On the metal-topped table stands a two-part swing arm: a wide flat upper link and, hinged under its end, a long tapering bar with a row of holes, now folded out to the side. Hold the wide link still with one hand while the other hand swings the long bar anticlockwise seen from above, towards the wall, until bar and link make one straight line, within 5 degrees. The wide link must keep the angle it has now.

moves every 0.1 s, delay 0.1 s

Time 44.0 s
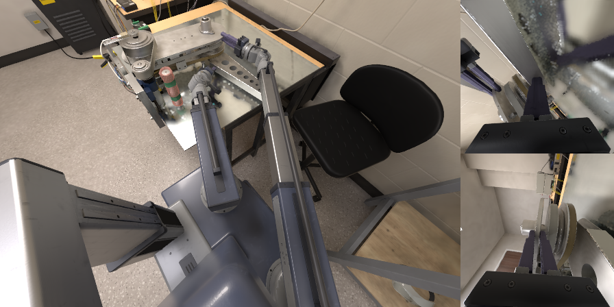C563 R489604464423490563492600506010e538610399 L479633441521535591444581481000e472610360

L518499516
L516499519
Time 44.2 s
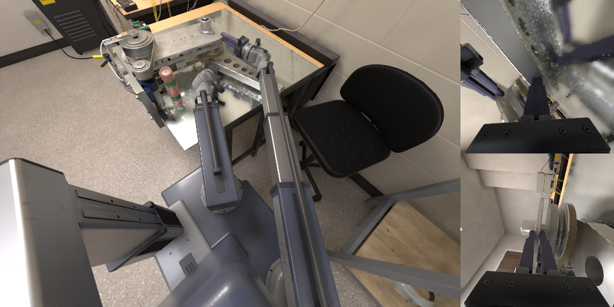C563 R489604464423490563492600506010e538610399 L483633443522536591444581482000e475610362

L514499521
L512499522501500500500
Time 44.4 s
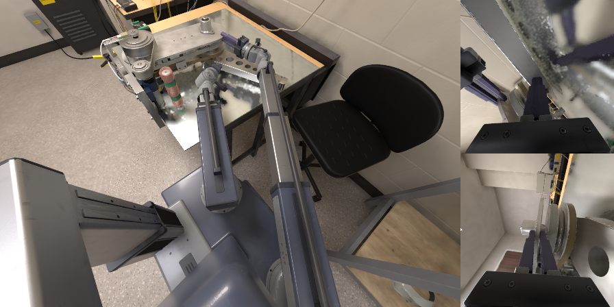C563 R489604464423490563492600505010e537610400 L487633446522536591444581482000e477610364

L511499522
L510499524500500500500
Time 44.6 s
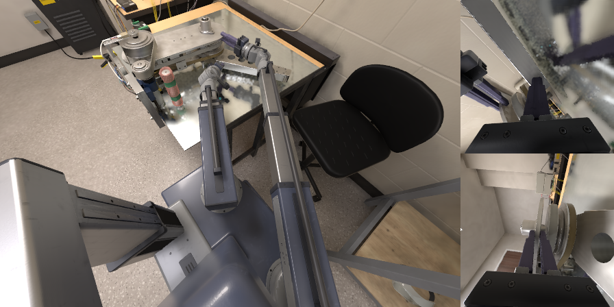C563 R489604465423490563492600505010e537610400 L490633449523536591444581482000e479610368

L510499524
L509499525
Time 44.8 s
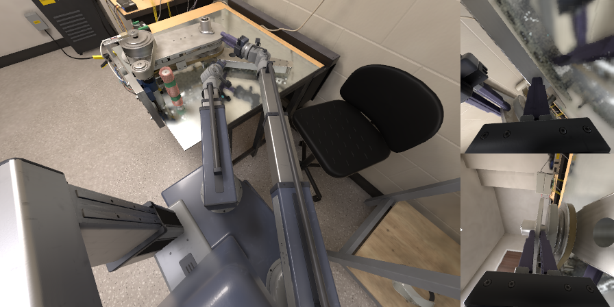C563 R489604465423490563492600505010e537610400 L492633453524535590444581483000e480610371

L508499525
L506499525
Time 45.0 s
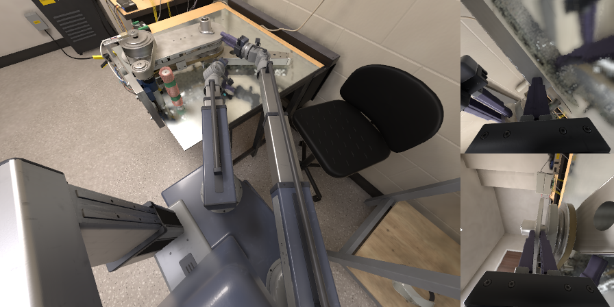C563 R489604465423490563492600505010e537610400 L495633457524535590444581483000e482610375

L505499525
L504499524
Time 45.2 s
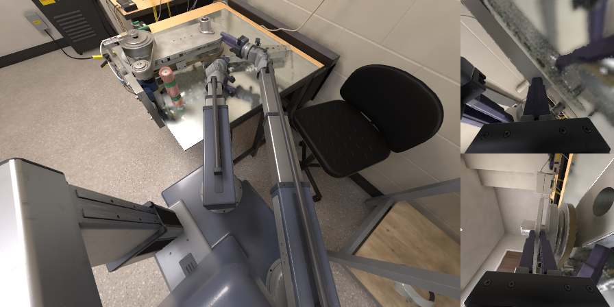C563 R489604465423490563492600505010e537610400 L497633461524535590444581483000e484610380

L503499522
L502499518
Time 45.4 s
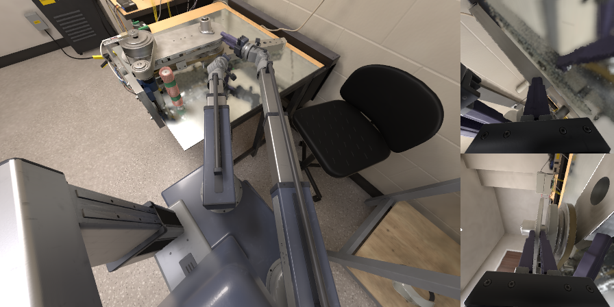C563 R489604465423490563492600505010e537610400 L498633466524535590444581483000e485610384

L501499515
R501497497 L500499512
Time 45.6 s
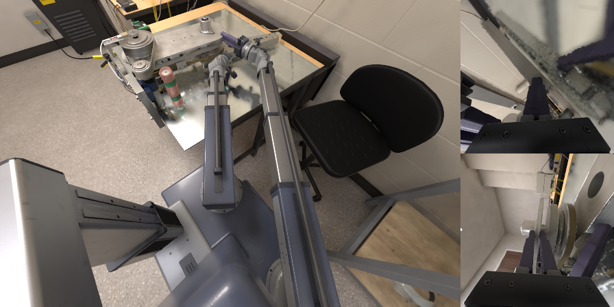C563 R489604465423490563492600505010e537610400 L499633469524535590444581483000e485610388

L500499509
L499499506
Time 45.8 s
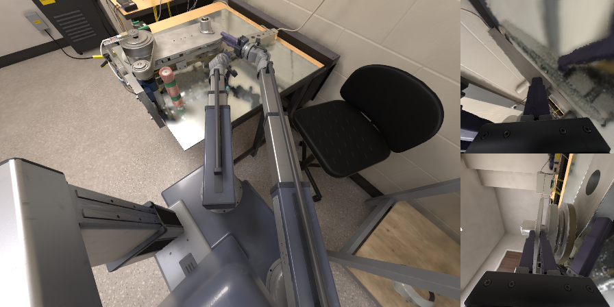C563 R489604465423490563492600505010e537610400 L499633472523535591444581483000e486610390

hold
L499499502
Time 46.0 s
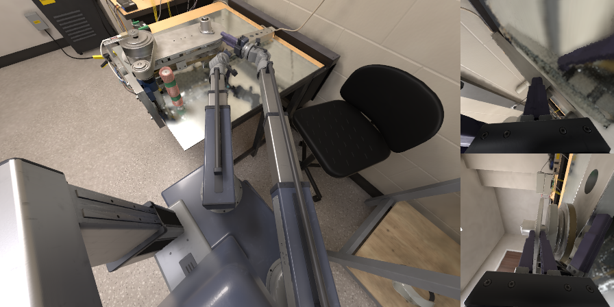C563 R489604465423490563492600505010e537610400 L499633473523535591444581483000e486610391

hold
hold
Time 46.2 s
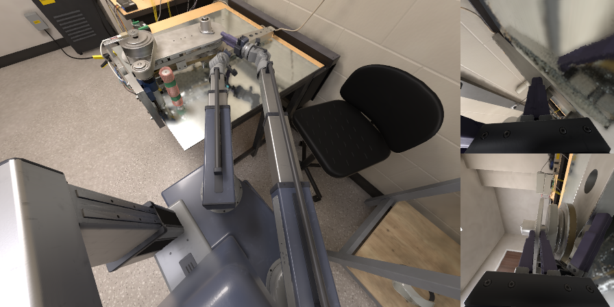C563 R489604465423490563492600505010e537610400 L499633473523535591444581483000e486610391

hold
L499499494
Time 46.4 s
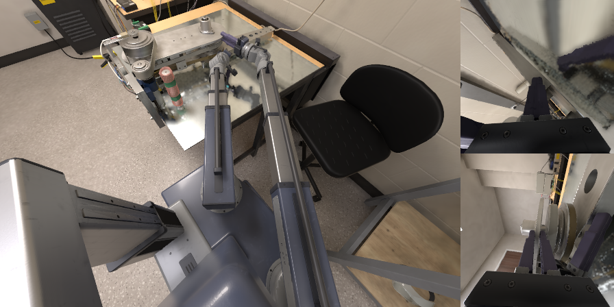C563 R489604465423490563492600505010e537610400 L499633473523535591444581483000e486610391

R501497497502500500512 L499499486
L500499477
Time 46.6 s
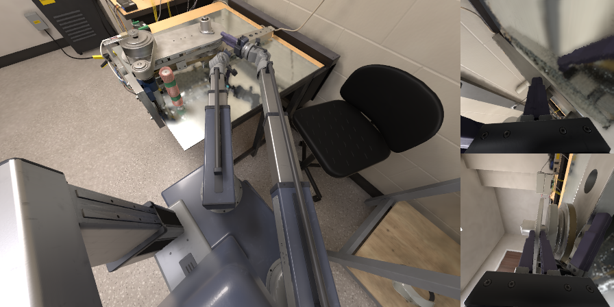C563 R489604464423490563492600505010e537610399 L499633472523535591444581483000e486610389

R501497498 L501499472
L502497469501500500500
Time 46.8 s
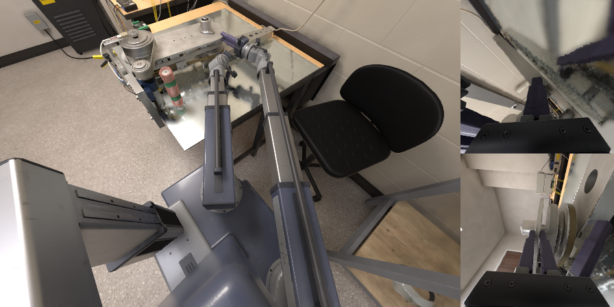C563 R489604464423490563492600505010e537610399 L499633468523535591444581483000e486610387

L503495468502500500500
L505492468503500499500
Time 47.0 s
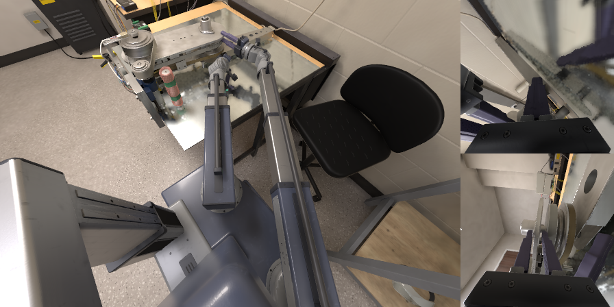C563 R489604464423490563492600506022e538610399 L499633462523535591444581483000e486610380

L506490469504500499500
L507489469504500499500
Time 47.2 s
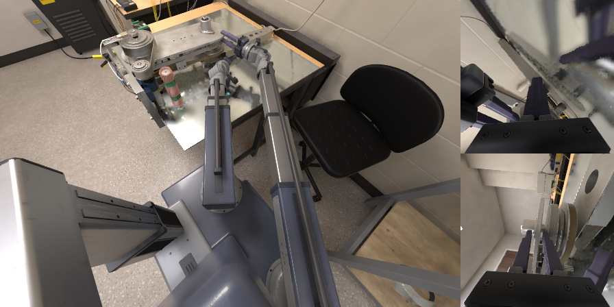C563 R489604464423490563492599507022e538610399 L500632456523533591445582484000e486610374

R502498498 L508490472504500499540
R508499492 L508492478504500499500
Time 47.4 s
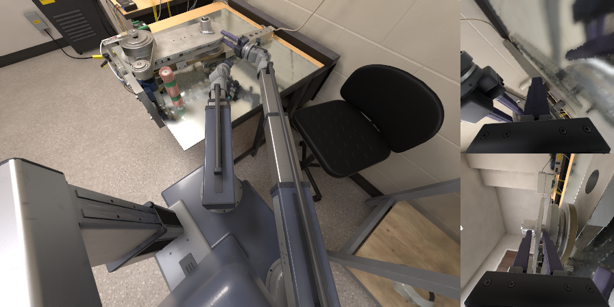C563 R489604464423489563492599507022e538610399 L501629448523530592445583487000e488610364

R516499484 L508493485
R524499476 L508495492
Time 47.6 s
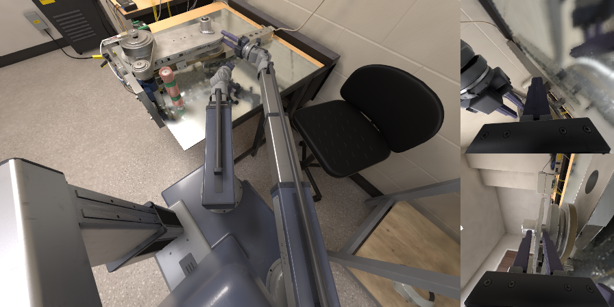C563 R490604463423489563492599507022e538610398 L502628445523528593446583488003e488610362

R529498470500500500523 L508496497
R531498469 L507498500
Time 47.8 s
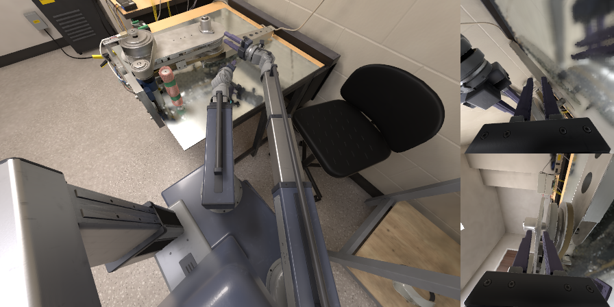C563 R495604458423489563492599507022e542610393 L504627443524527593446584490021e490610360

R530499469 L506499500
R525499475
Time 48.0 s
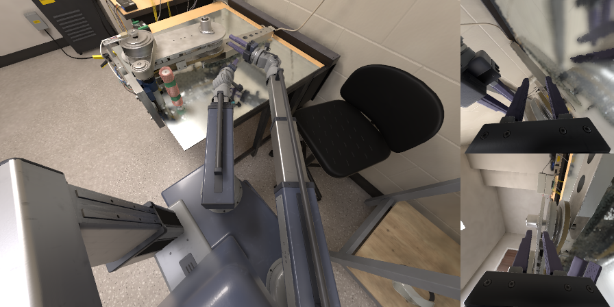C563 R501604452423490563492599507022e548610387 L505627443524527593446584489039e490610360

R519498481 L503498499
R511498490
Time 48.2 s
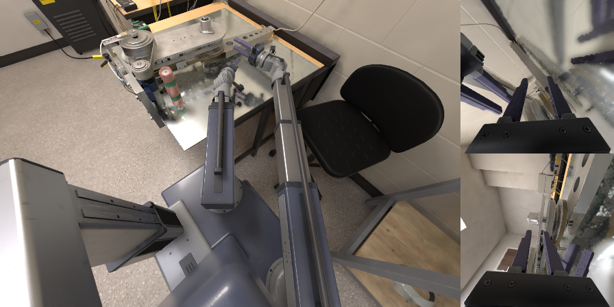C563 R506604447423490563492599507028e552610382 L506628443524527593446584489040e491610360

hold
R500499499
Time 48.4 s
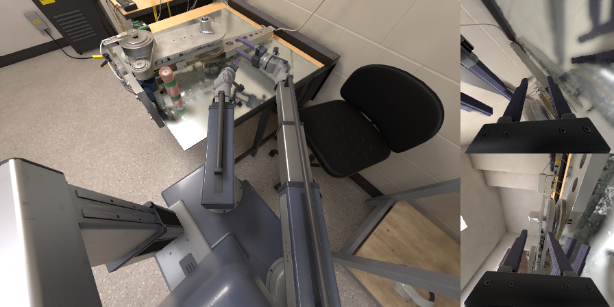C563 R508604444423489563492599507045e554610379 L506627443524527593446584489040e491610360

R500499499
hold
hold
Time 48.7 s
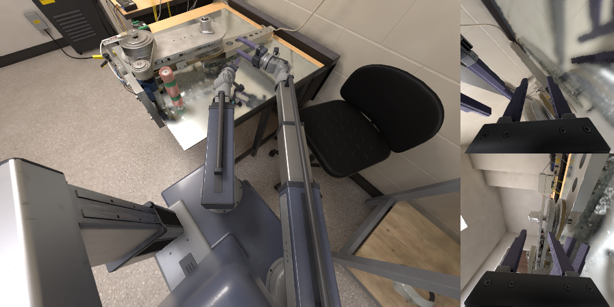C563 R508604444423489563492599507045e554610379 L506627443524527593446584489040e491610360

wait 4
L500499500
hold
hold
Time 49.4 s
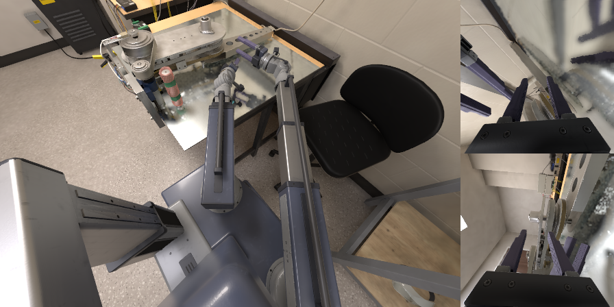C563 R508604444423489563492599507045e554610379 L506628443524527593446584489040e491610360

R500499499 L500498499
hold
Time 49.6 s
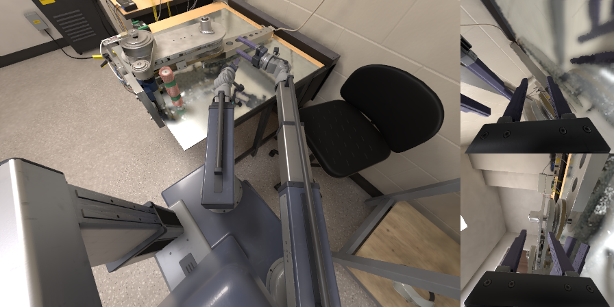C563 R508604444423489563492599507045e554610379 L506628443524527593446583489040e491610360

hold
hold
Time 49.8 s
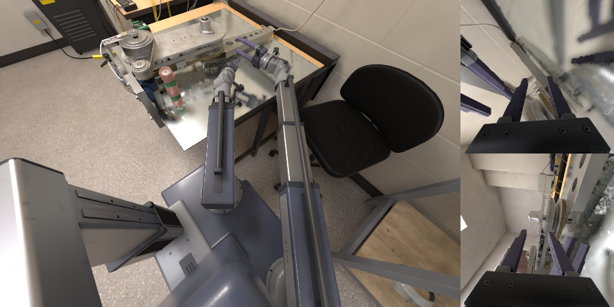C563 R508604444423490563492599507045e554610379 L506627443524527593446584489040e491610360

hold
hold
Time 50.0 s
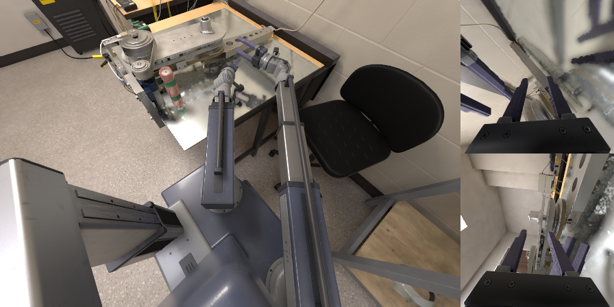C563 R508604444423490563492599507045e554610379 L506627443524527593446584489040e491610360

hold
hold
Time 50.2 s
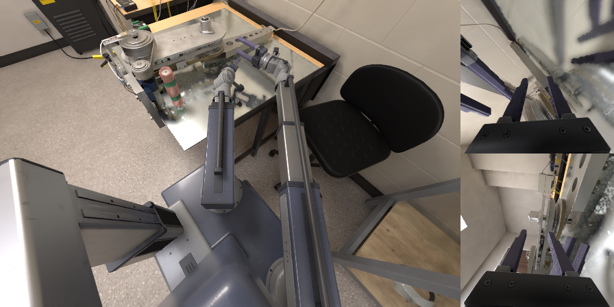C563 R508604444423490563492599507045e554610379 L506627443524527593446584489040e491610360

done
